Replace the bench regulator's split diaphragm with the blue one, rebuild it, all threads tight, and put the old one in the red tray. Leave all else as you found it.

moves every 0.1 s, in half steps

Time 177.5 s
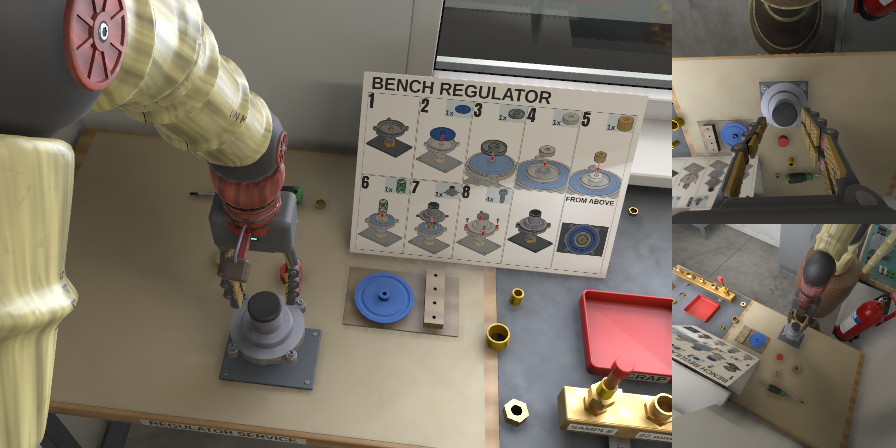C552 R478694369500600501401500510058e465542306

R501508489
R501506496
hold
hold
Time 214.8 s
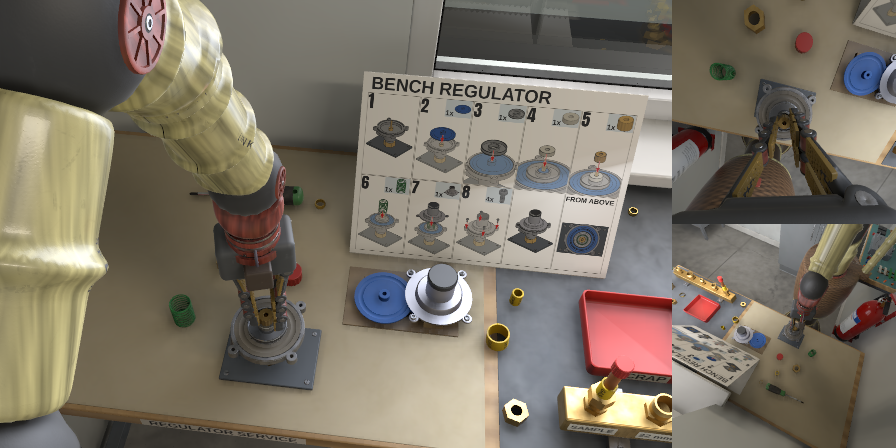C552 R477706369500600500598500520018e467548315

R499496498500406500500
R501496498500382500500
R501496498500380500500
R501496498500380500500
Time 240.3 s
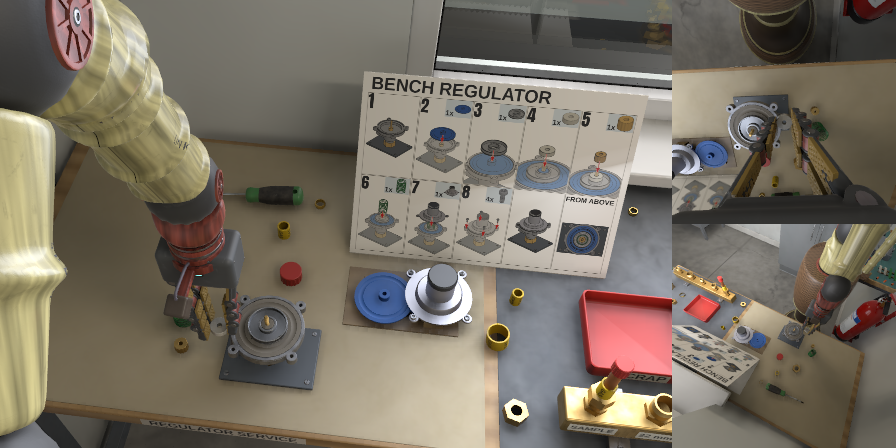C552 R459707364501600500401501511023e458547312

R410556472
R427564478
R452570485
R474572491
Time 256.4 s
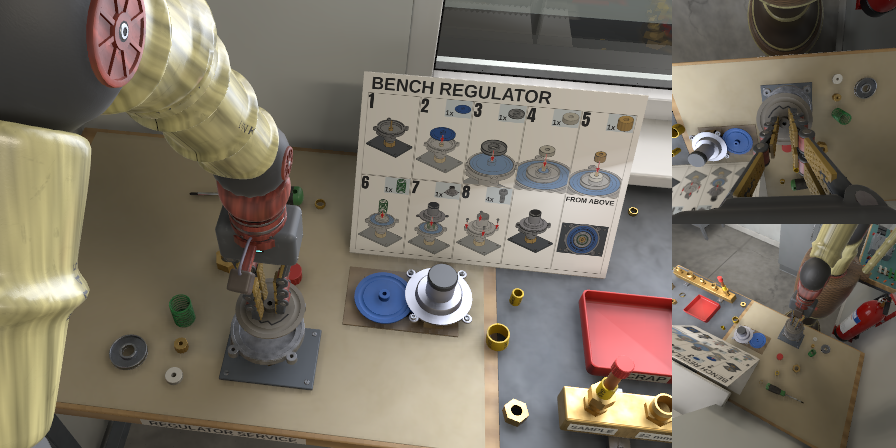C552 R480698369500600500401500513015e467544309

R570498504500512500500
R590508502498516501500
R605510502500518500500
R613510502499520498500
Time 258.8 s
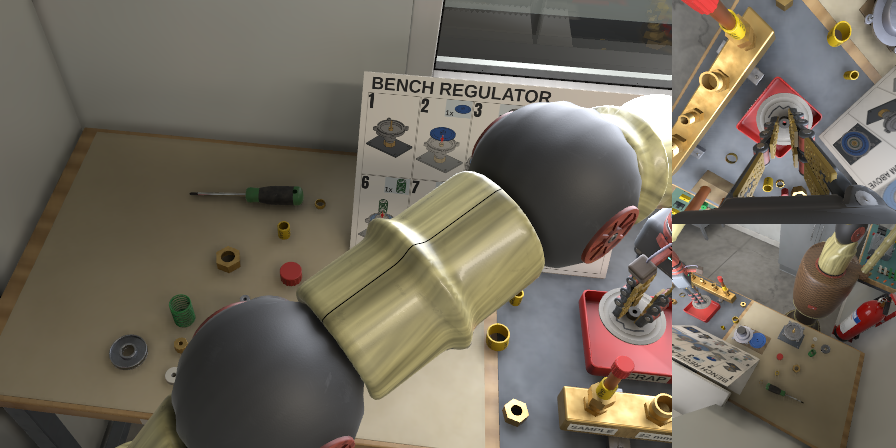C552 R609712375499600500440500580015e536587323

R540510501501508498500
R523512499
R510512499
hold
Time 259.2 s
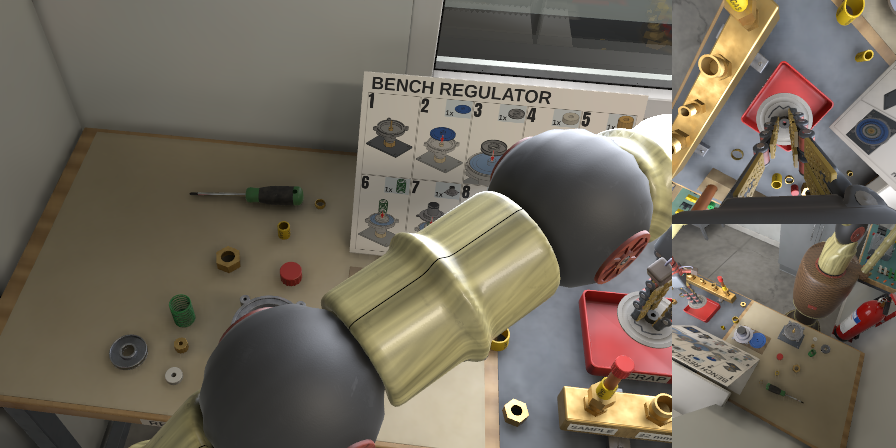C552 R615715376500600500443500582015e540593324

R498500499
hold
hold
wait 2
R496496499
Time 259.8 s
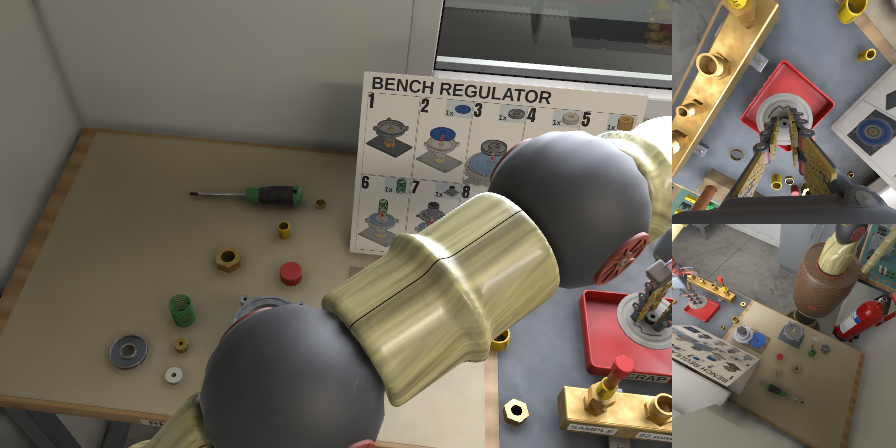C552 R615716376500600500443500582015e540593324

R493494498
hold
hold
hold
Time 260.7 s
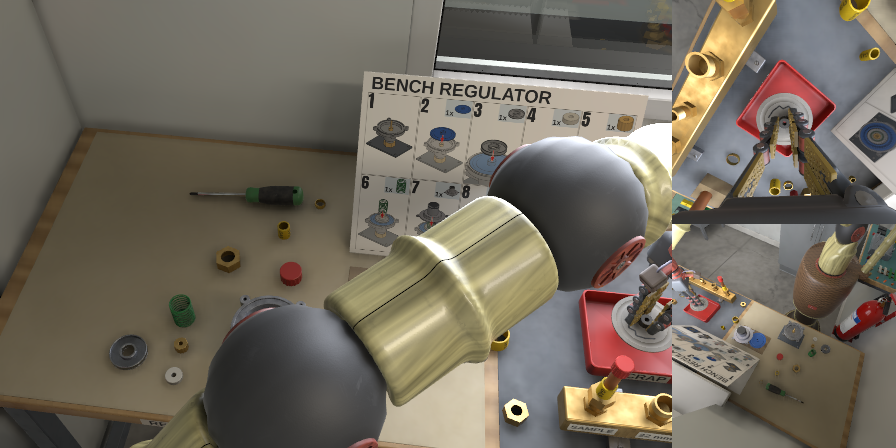C552 R614721377500600500443500582015e540596325

R496542501
R498536499
R498526499
R498518499
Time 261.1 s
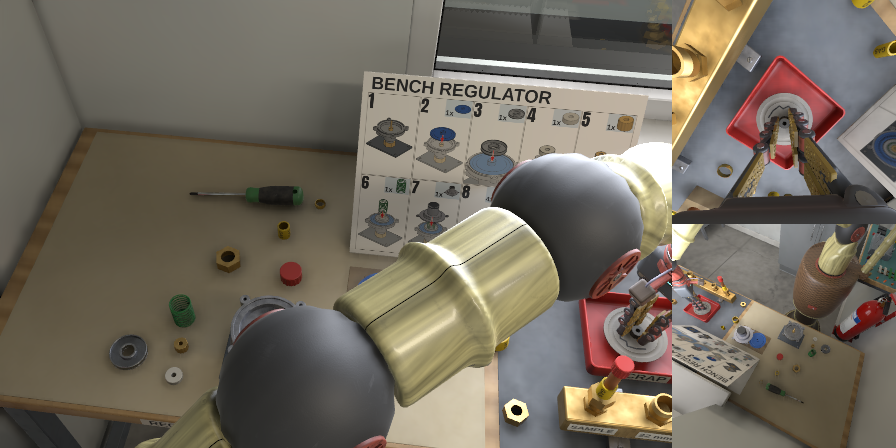C552 R614729377500600500443500582015e542602326

R498508499
hold
hold
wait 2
R498498499
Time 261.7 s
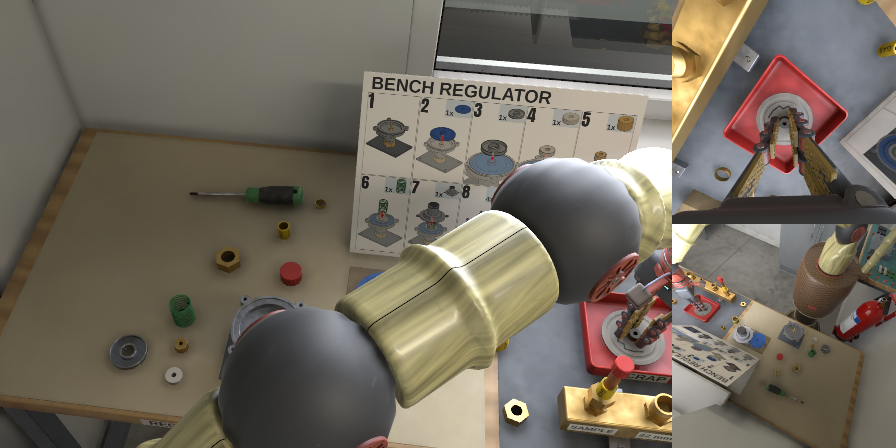C552 R614731377500600500443500582015e542603326

R498500499
R498502499
R499500498
R499502496
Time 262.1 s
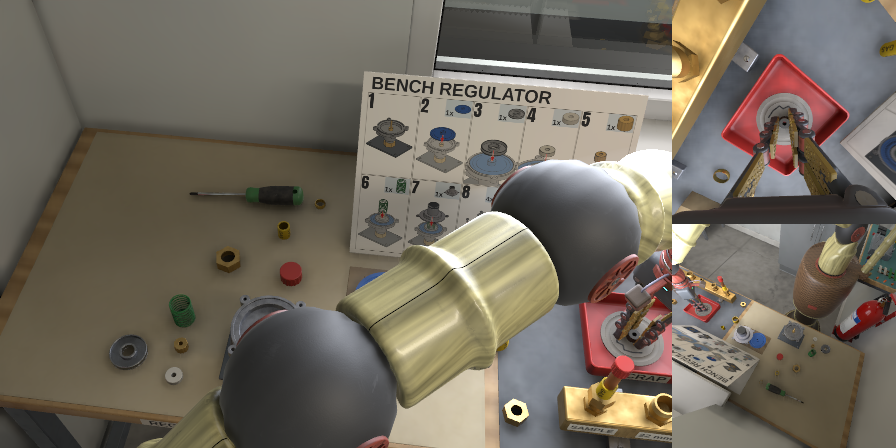C552 R614732377500600500443500582015e542604326

R499502496
R498502499
R498496499
hold
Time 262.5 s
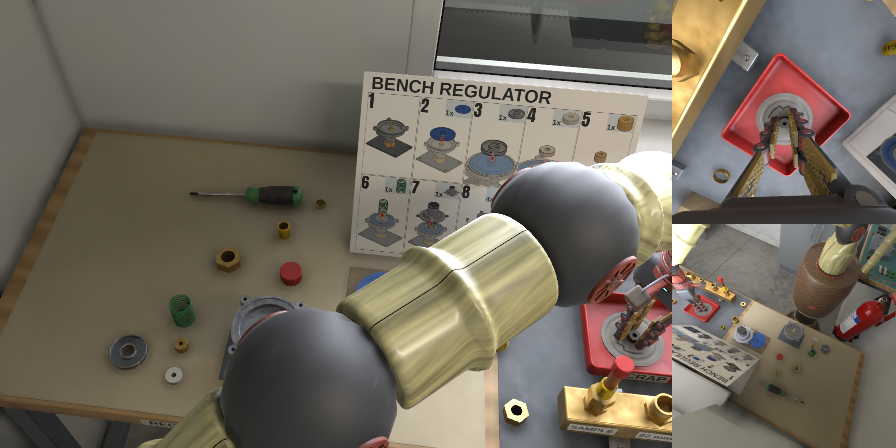C552 R614732377500600500443500582015e542604327

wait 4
R498496499500500500514
R498494499
hold
hold
hold
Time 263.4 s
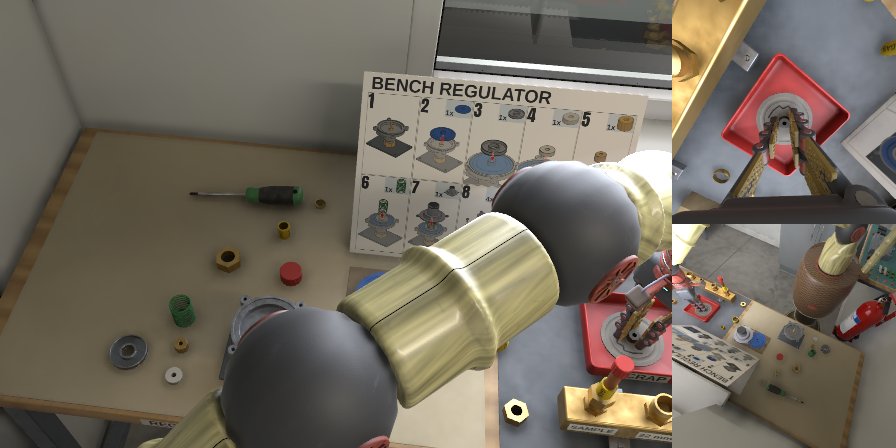C552 R614732377500600500443500582019e542604327

hold
hold
hold
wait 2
R497476497
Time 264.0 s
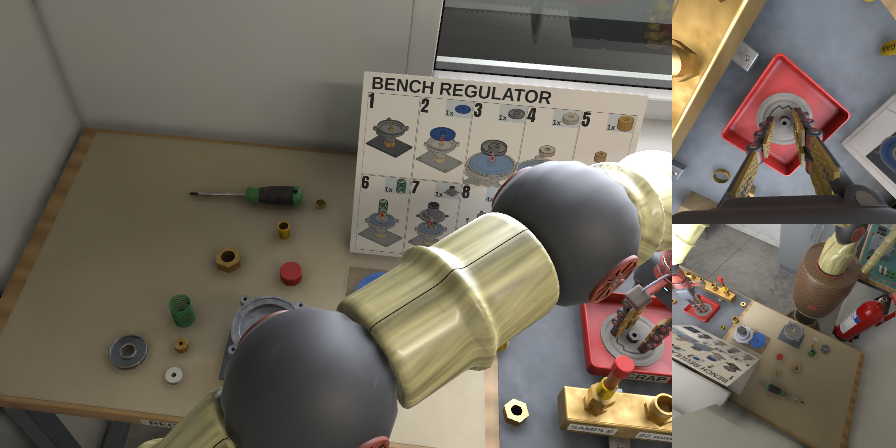C552 R614732377500600500443500582030e542604327

R497454497
R498434499
R491432498500498500500
R478442502500490500500
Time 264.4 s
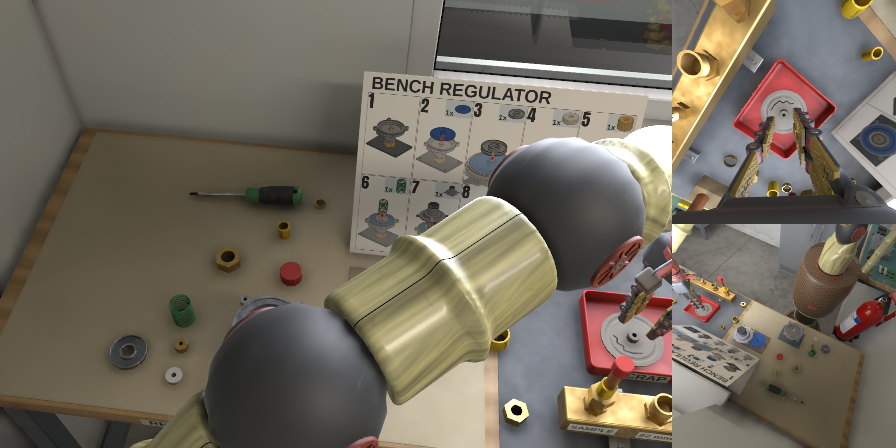C552 R614720377500600500442500582030e540596325

R462458505498480501500
R438478508498466501500
R420486513500454500500
R403490516500444500500
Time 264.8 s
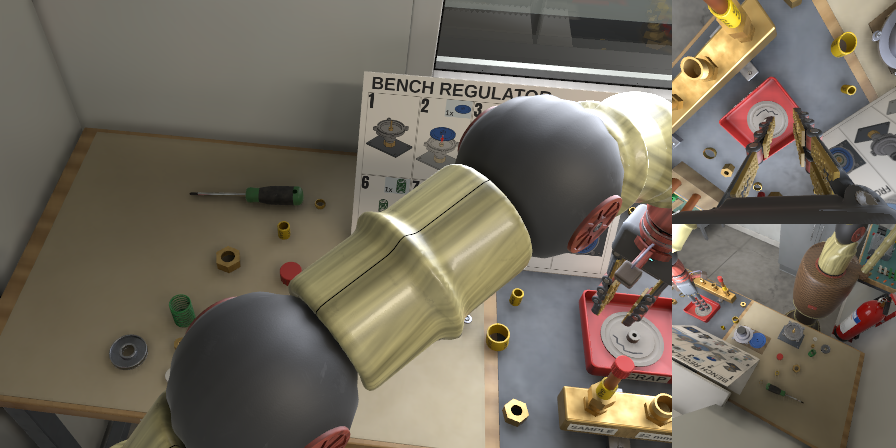C552 R601716379500600500423500564030e533587326

R392488517500440500500
R387490519500436500500
R385490520499434502500
R387490519499434502500
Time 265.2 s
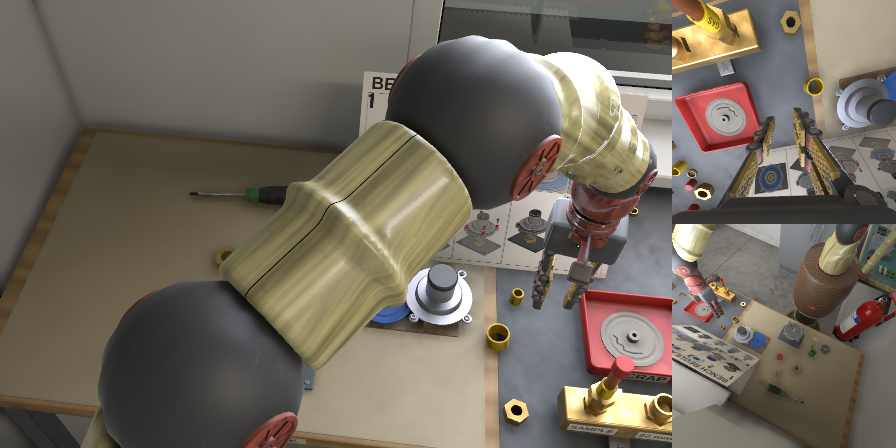C552 R578714383500600500403500523030e521577328

R387490519501436502500
R386490517500436500500
R387488519500434500500
R387490519501434502500
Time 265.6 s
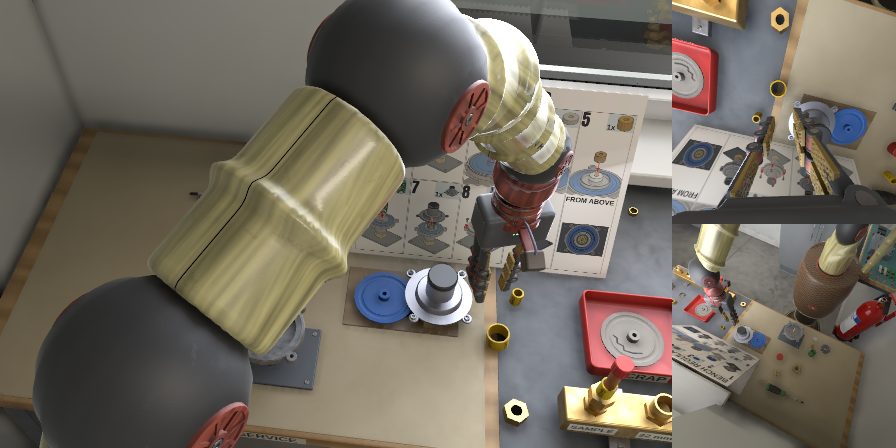C552 R555713387501600500403501476030e509570329

R387490519501436502500
R389490518501436502500
R391492518498438501500
R403498516500444500500
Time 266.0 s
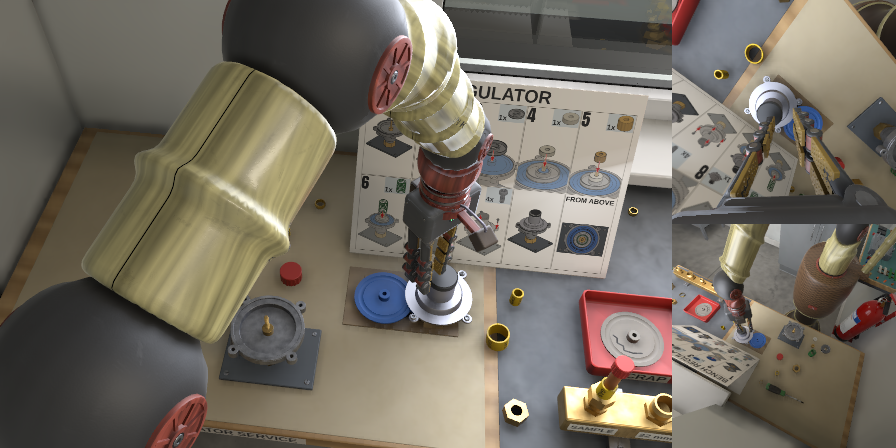C552 R532712391501600500423500436030e497565331

R416510512501452502500
R440526508501466502500
R460540506501478502500
R478546502501488502500
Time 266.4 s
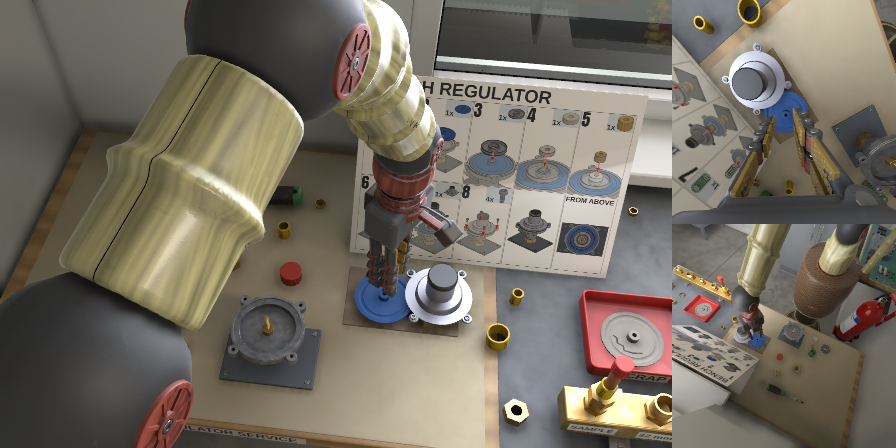C552 R521718393500600500439500420030e492566334

R490544501
R498532499500498500500
R499520498
R499508498
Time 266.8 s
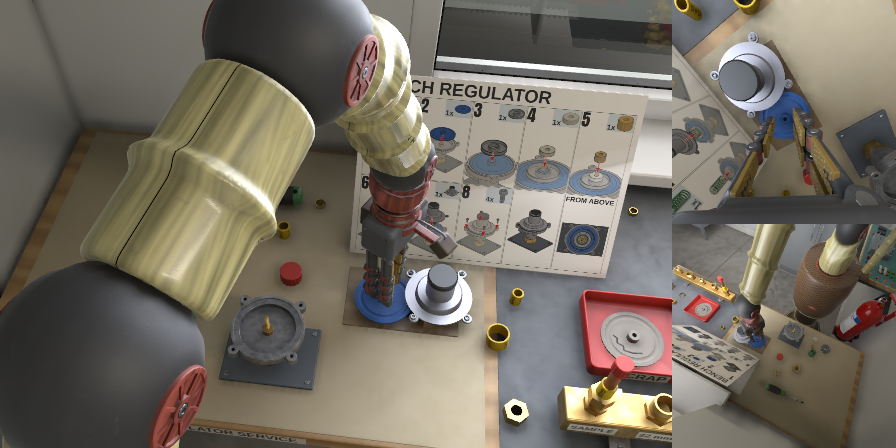C552 R521725394500600500441500419030e493571338

hold
hold
hold
R496508499
R496518499
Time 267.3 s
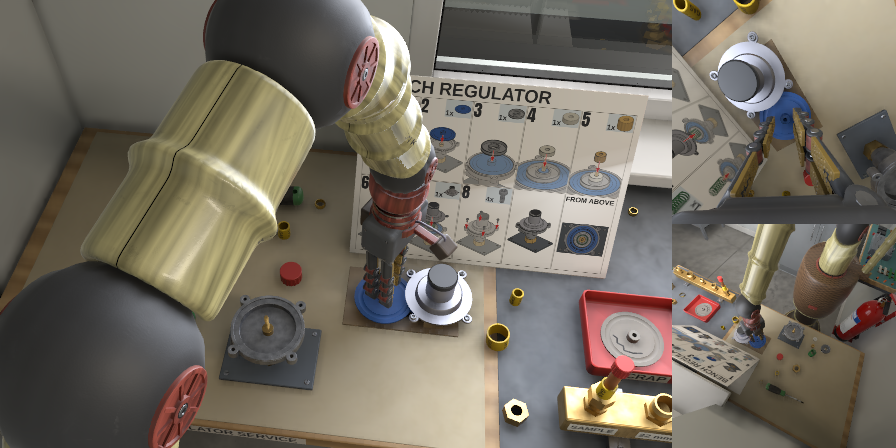C552 R520726394500600500441500420030e493571338

R495520497
R498512499
R499504498
hold
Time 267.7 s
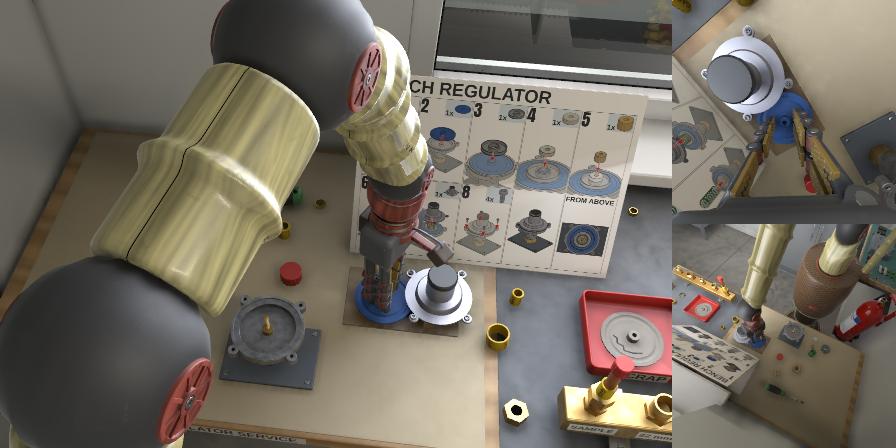C552 R520730394500600500441500420030e494574340

hold
R497496497502500499480
R498498499
hold
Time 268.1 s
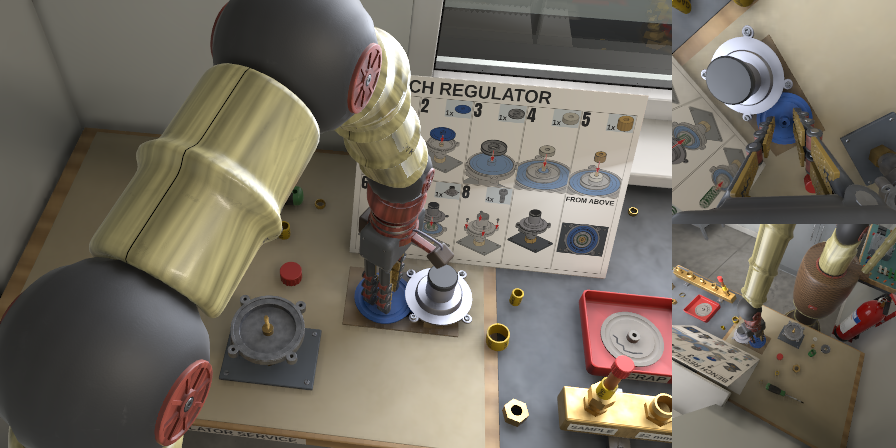C552 R520730393500600500441500420030e494574340

hold
hold
hold
hold
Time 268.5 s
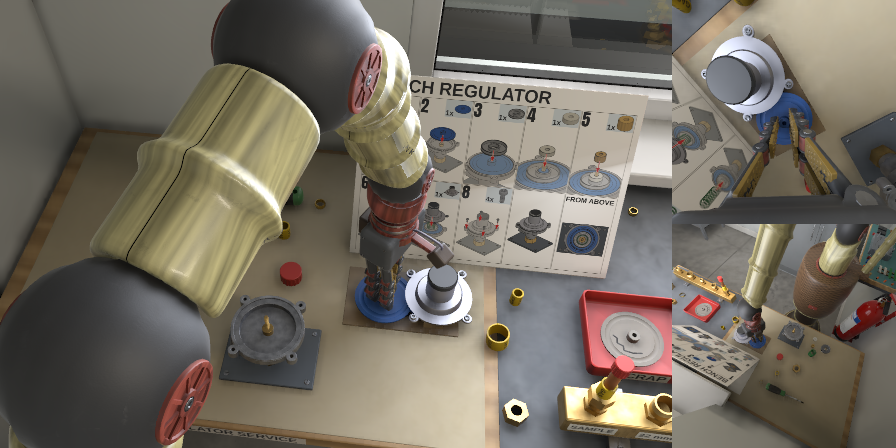C552 R520730394500600500441500420016e494574340

hold
hold
hold
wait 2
R491494498
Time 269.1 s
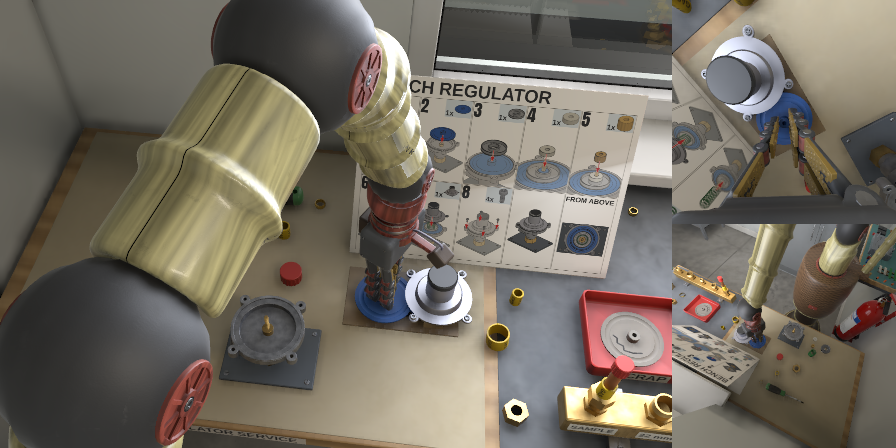C552 R520730394500600500441500420016e494574340

R483494499
R475494499
R470494498
R470490498
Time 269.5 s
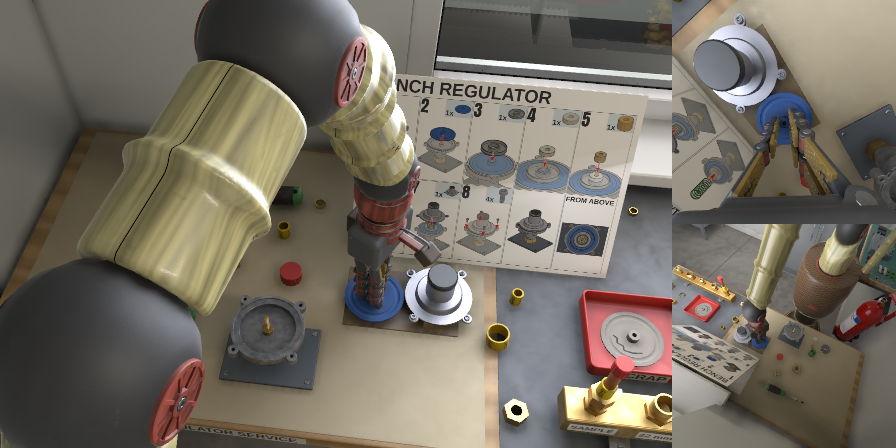C552 R515729394500600501441501420016e491573340

R475484499
R485468498
R494450500
R498434499
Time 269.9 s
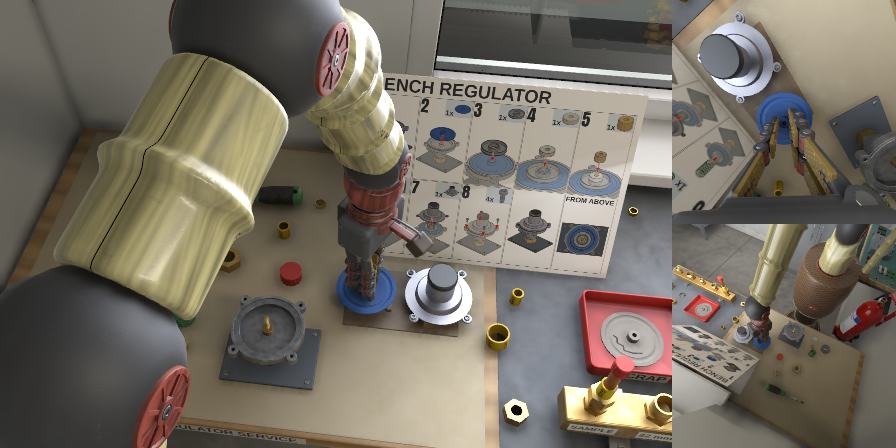C552 R513722394500600501441501420016e488569337

R496430495498504501500
R486436488498512501500
R471448479498524501500
R450462467500540500500
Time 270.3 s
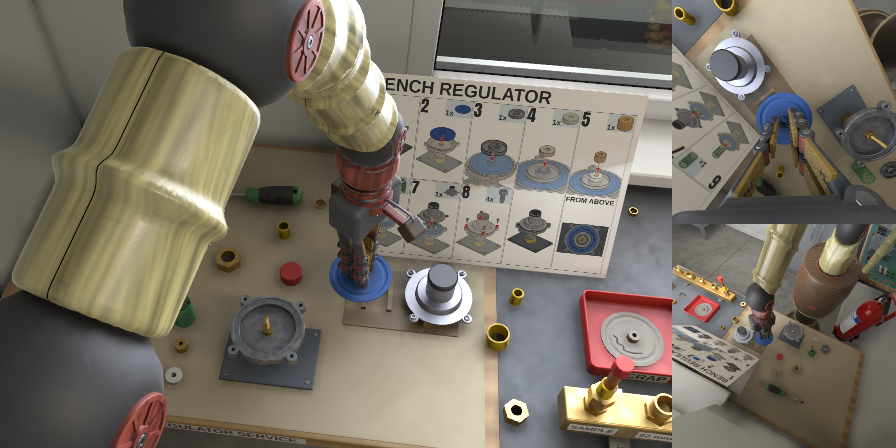C552 R509711391500600500431500427016e484560331

R435470457501552502500
R421470446501564502500
R414468442499570502500
R414470442499570502500
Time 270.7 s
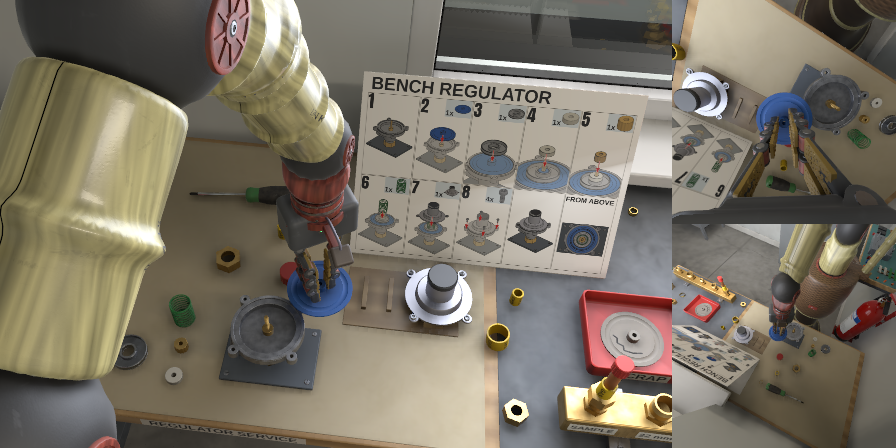C552 R493705380501600501406501465016e475552322

R421474446499566502500
R434476455499556502500
R445480462499546502500
R458488471499536502500
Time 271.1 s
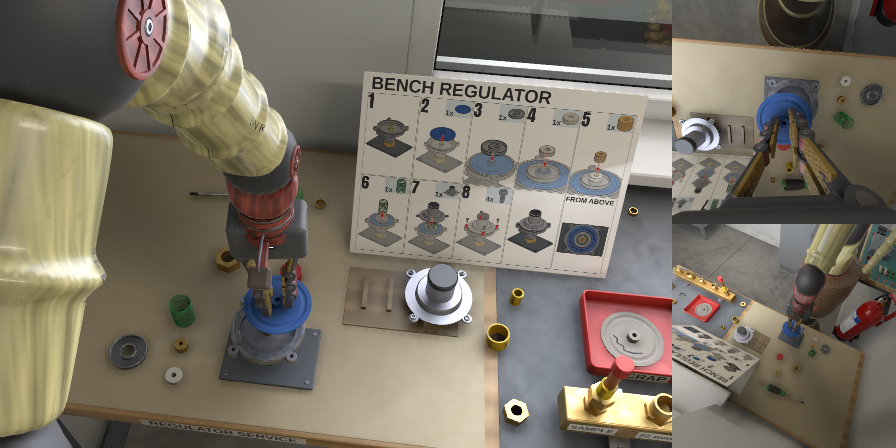C552 R480701371501600500400501502016e468546313

R470498478499526502500
R486506488499514502500
R494510493500506500500
R499506498500502500500
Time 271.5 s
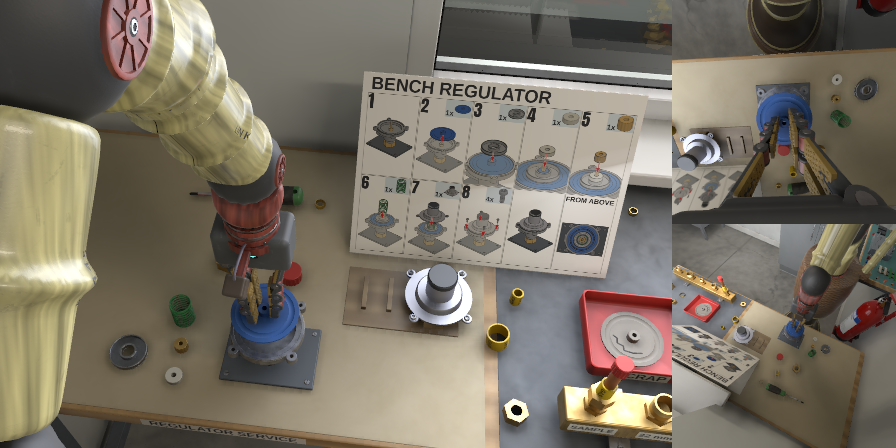C552 R477703369500600500401500512016e466546312

hold
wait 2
R501498498
hold
R503500497
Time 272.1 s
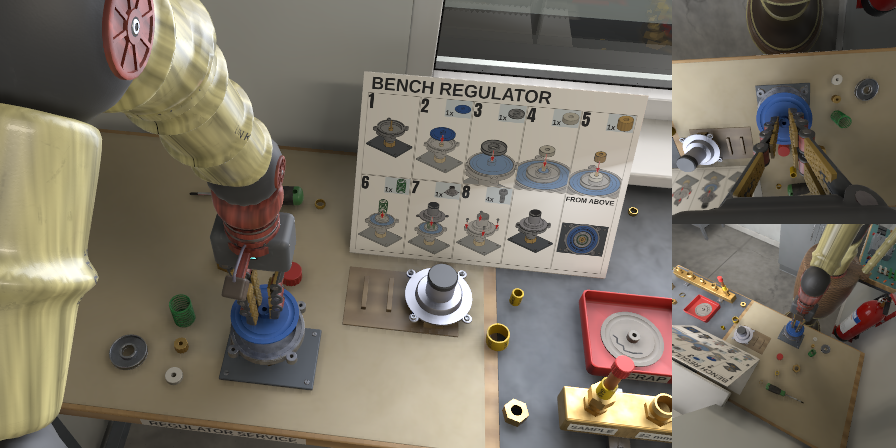C552 R477703369500600500401500512016e466546312

hold
hold
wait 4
R502498499
hold
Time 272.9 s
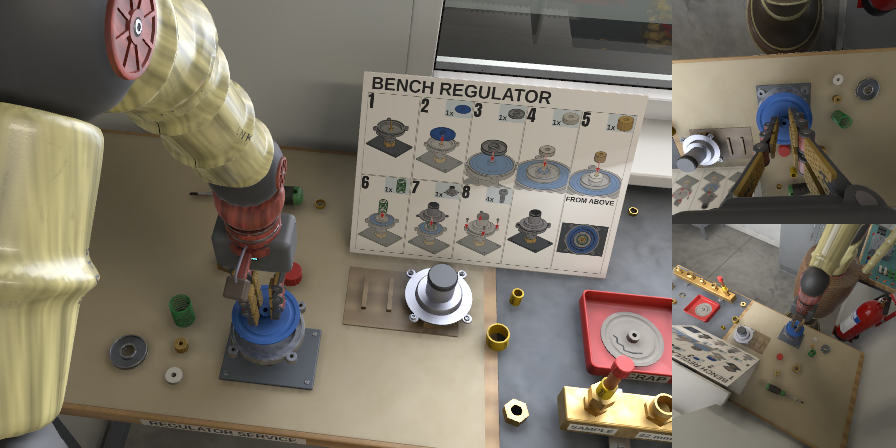C552 R477703369500600500401500512016e466546313

hold
R501500496
R501502496
R501506496
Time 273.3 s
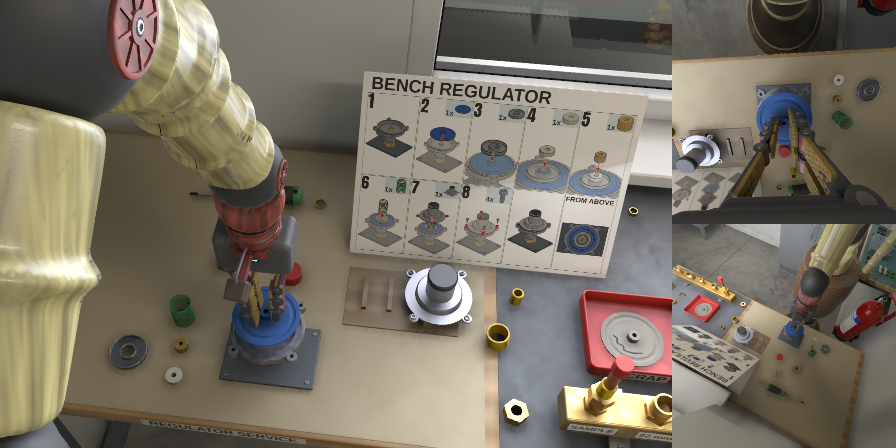C552 R477704369500600500401500512016e466547313

R499508498
R499508498
R502506499
R502506499
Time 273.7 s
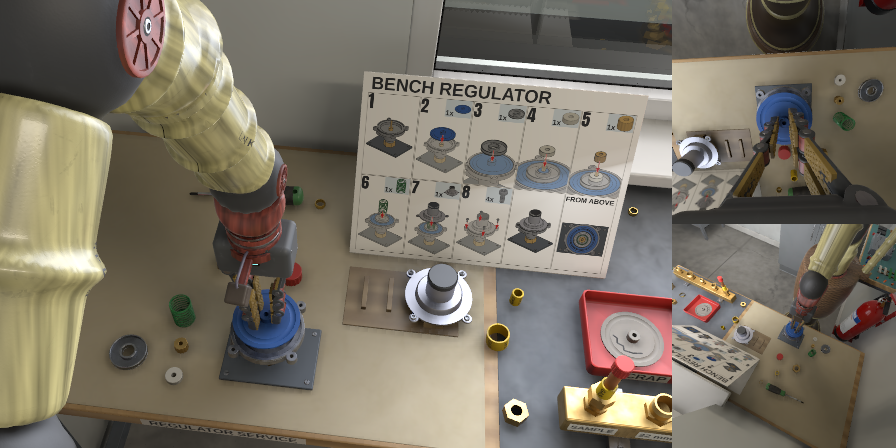C552 R477706369500600500401500512016e467548315

R501508498
R501508498
R501508498
R499508498
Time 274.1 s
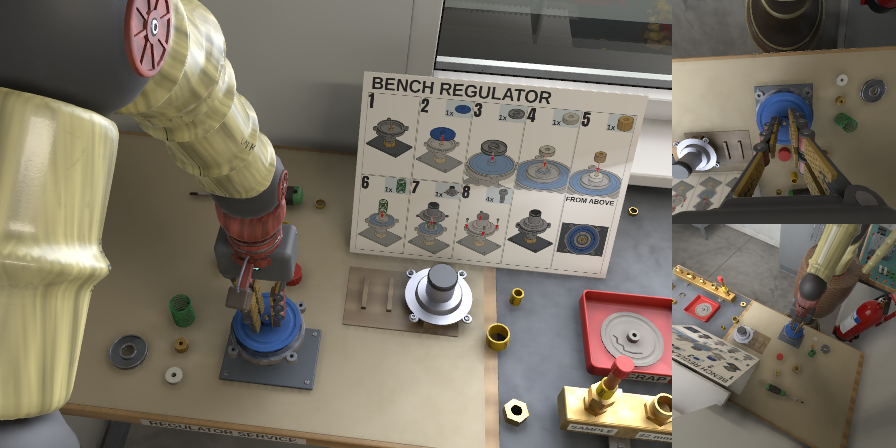C552 R477708369500600500401500512016e467549316

R501510498
R501510498
R501508498
R499506498
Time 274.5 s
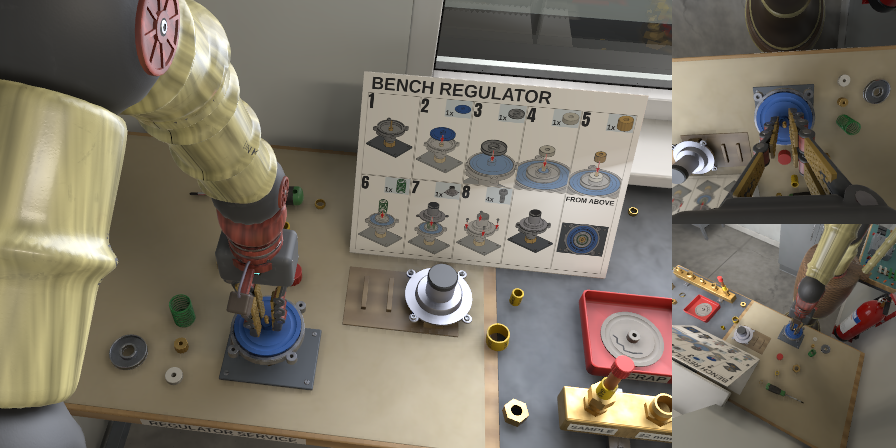C552 R477711369500600500401500512016e467550318

R500506500
R502508499
R502506499
R501498498
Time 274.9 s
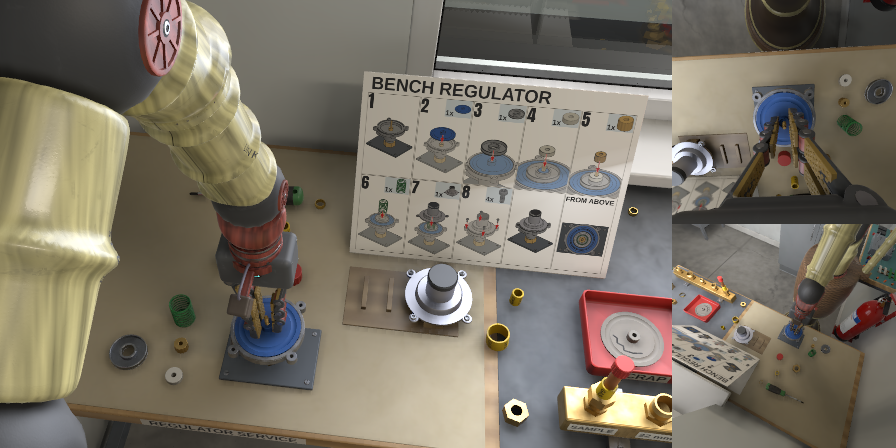C552 R477712369500600500401500512016e468551319

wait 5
R501498498500500500514
R501496498
hold
hold
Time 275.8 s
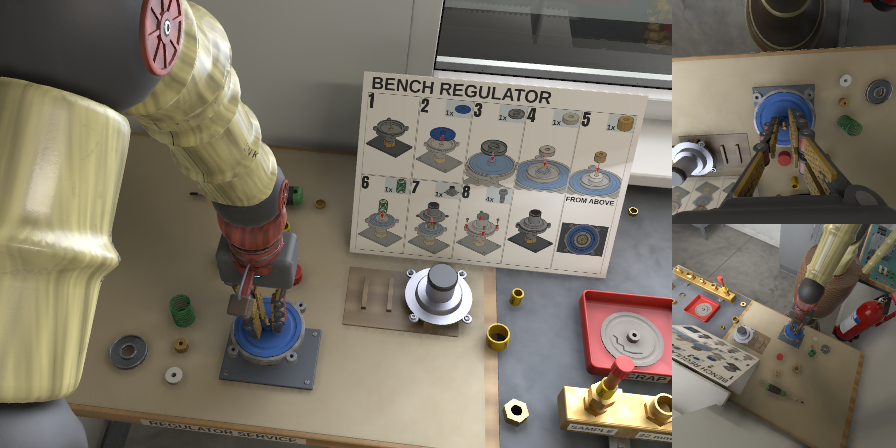C552 R477712369500600500401500512015e467551319

hold
hold
hold
hold
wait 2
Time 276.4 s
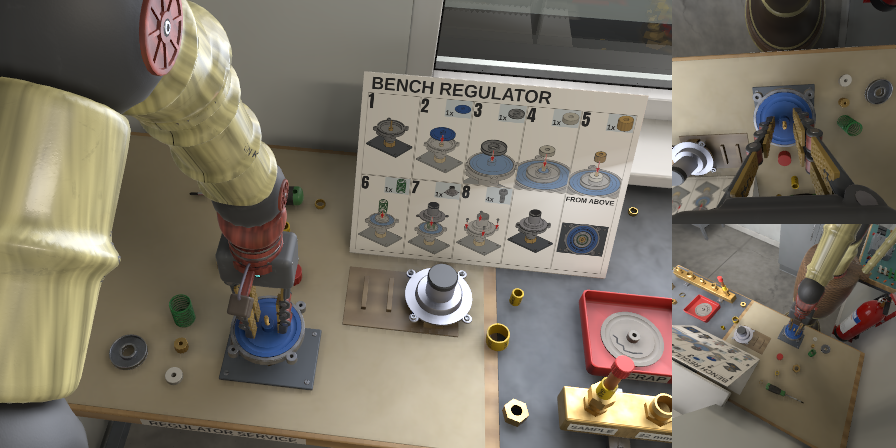C552 R477712369500600500401500512030e467551319

R499476498
R498458499500500500536
R487450500
R472464496
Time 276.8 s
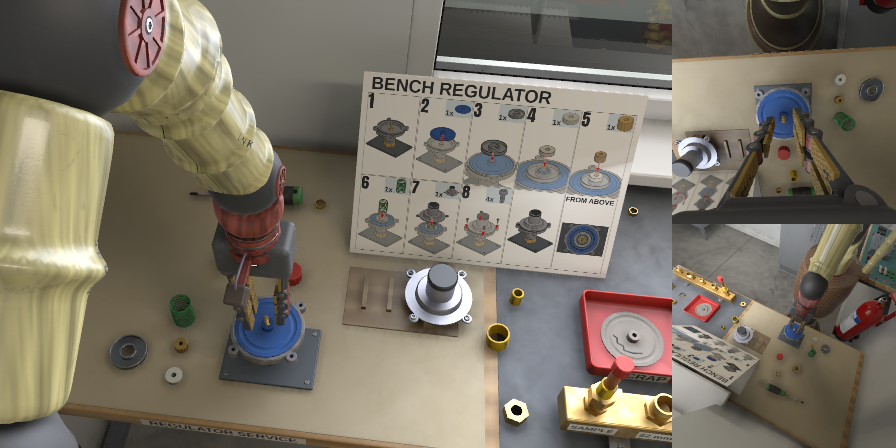C552 R476706369500600500401500512030e466548314

R449480498
R431496500
R408506500
R393510498
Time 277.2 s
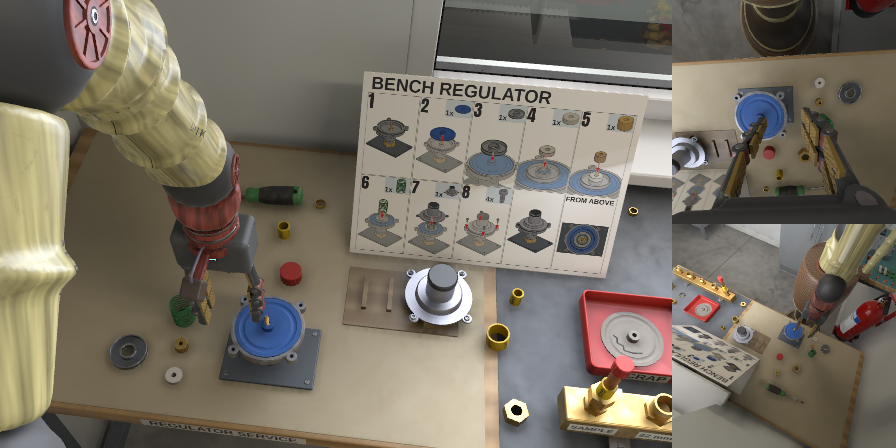C552 R463704369501600500401501512060e460546313

R384510497
R384510497
R387510498501500504500
R395514498
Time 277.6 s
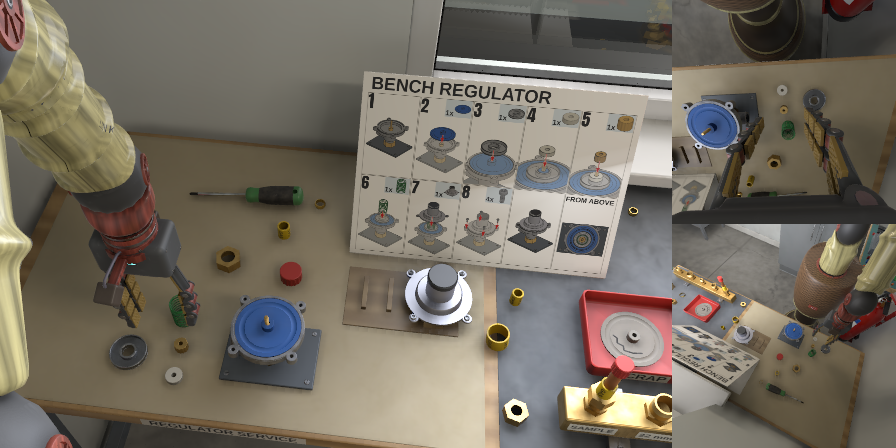C552 R439707369502600500401502512066e449548315

R412528499
R433546499
R460562499
R482570497
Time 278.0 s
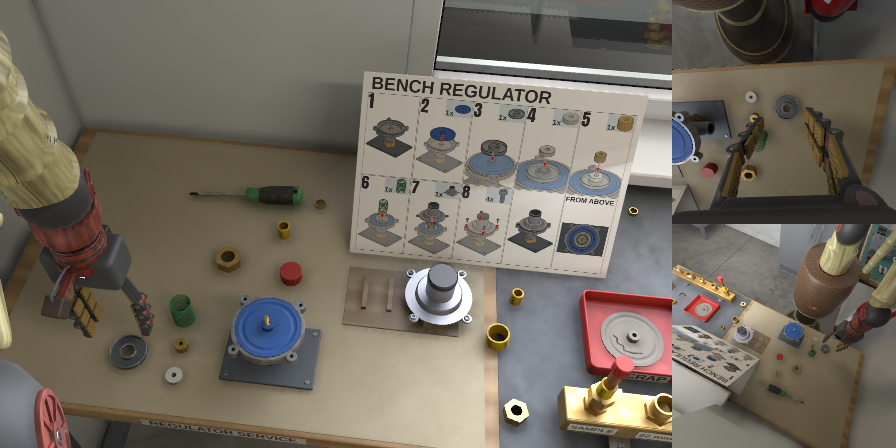C552 R425715369501600500401501512066e440554322

R497566497
R501556498
R502538499
R501524498
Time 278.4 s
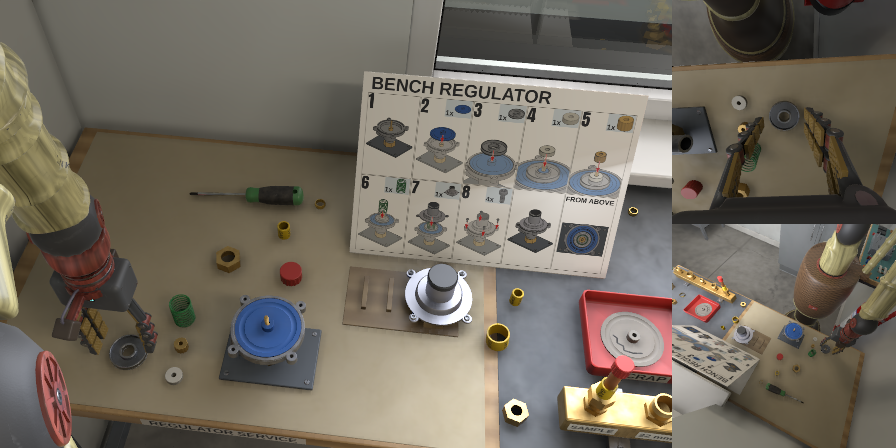C552 R424728369500600500401500512066e437562330

hold
R501500498
hold
hold
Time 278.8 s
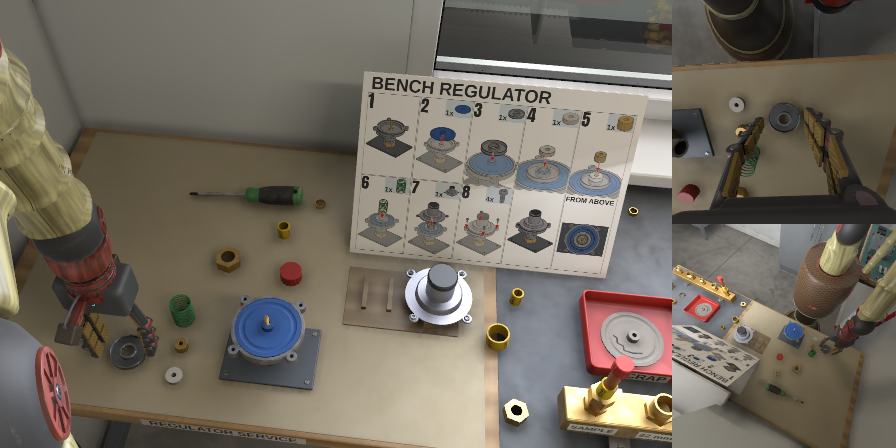C552 R424729369500600500401500512066e437563330

hold
hold
hold
R502496499
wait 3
R502506499
R502514499
R502516499
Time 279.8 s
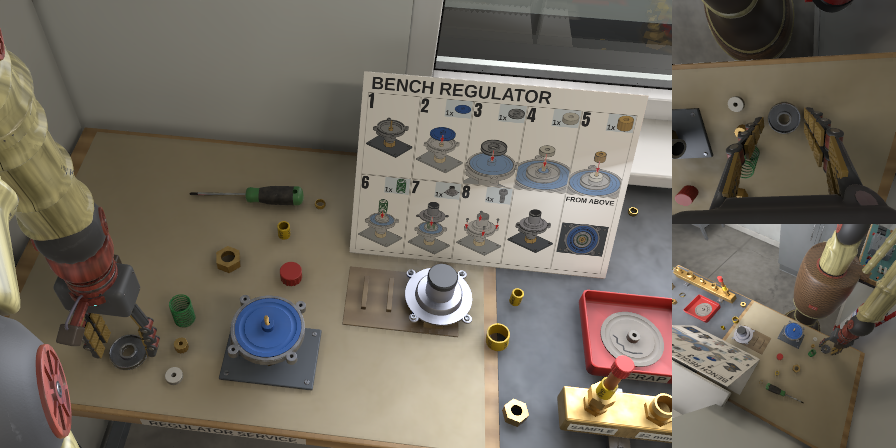C552 R424731370500600500401500512066e437565332

R502510499500498500500
R502504499
hold
hold
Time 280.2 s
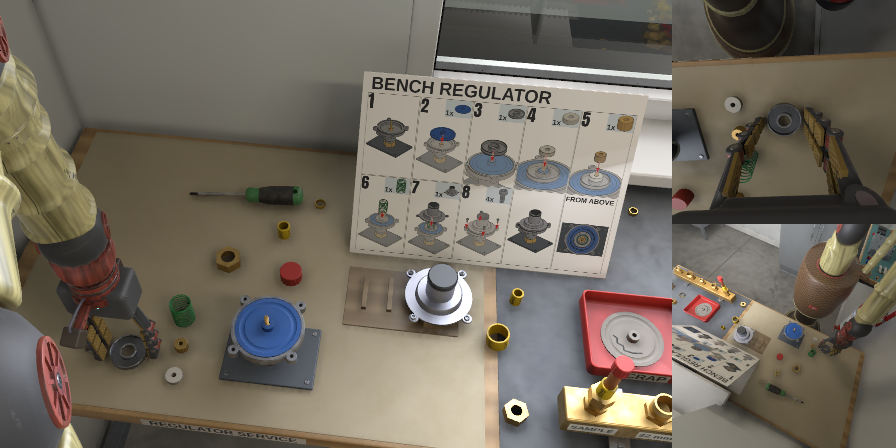C552 R424733370500600500401500511066e436566333

R501496498500500500485
hold
R501498498
hold
hold
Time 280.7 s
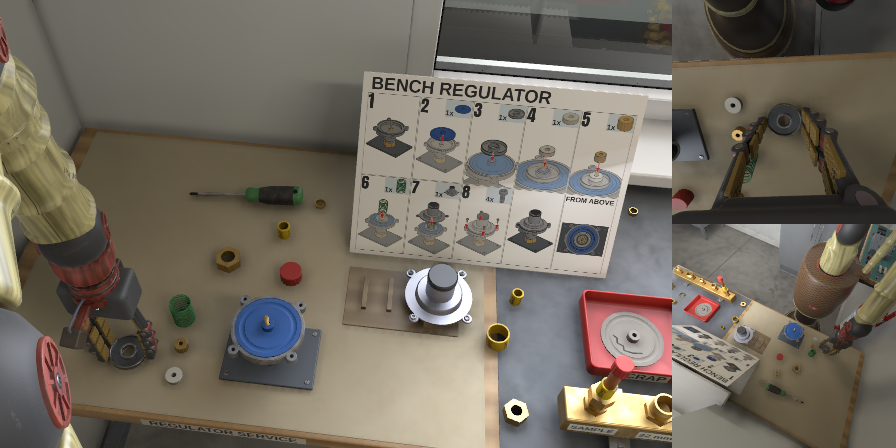C552 R424733370500600500401500511055e436566333

hold
hold
hold
R501478498
R501456498
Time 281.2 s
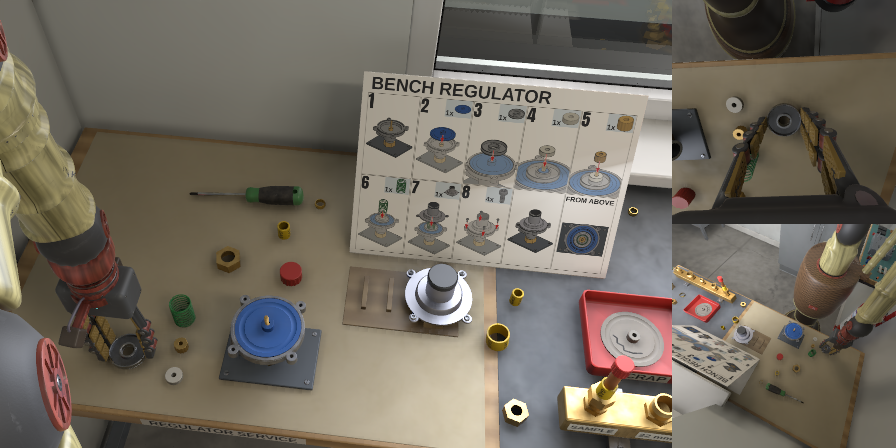C552 R424730370500600500401500511054e436565332

R502434499
R505428496
R516432499
R533446499
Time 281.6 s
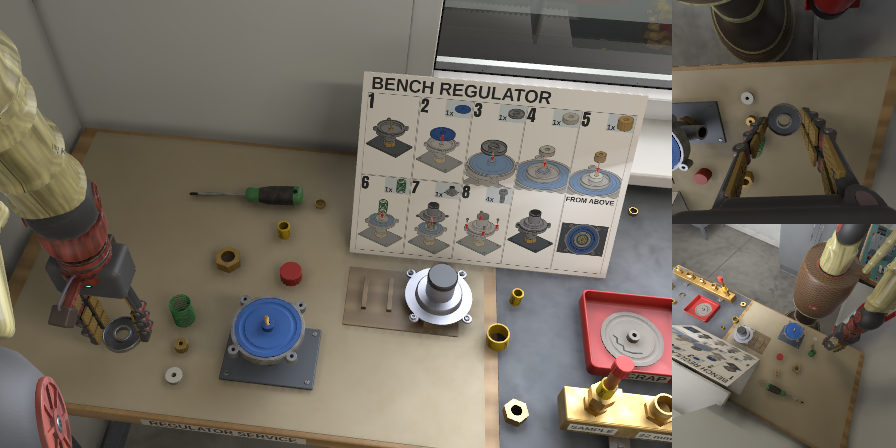C552 R426717370500600500401500511054e440556324

R556460500
R576468496
R593468497
R603466496
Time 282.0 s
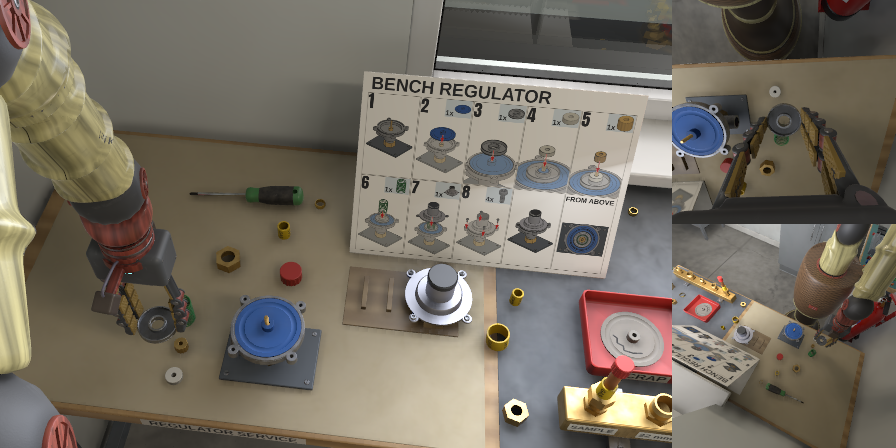C552 R442711370499600500401499511054e449551319

R610464497
R610464497
R604466498
R596470499
